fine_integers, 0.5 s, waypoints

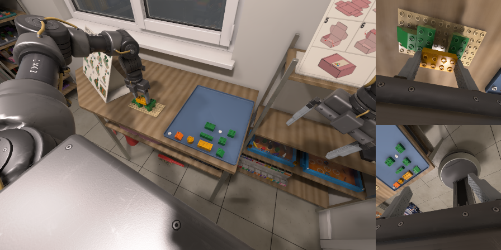R 468 -131 286, -5 21 -98, -32 -93 -18, 110. L 507 551 72, 0 0 -100, 8 -100 0, 62. Camera 115 38 620, 53 31 -79, 51 -86 0
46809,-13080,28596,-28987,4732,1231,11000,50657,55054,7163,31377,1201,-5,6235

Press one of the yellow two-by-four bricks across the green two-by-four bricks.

46786,-13094,28608,-28986,4731,1228,11000,50745,55017,6006,31373,1207,22,5241
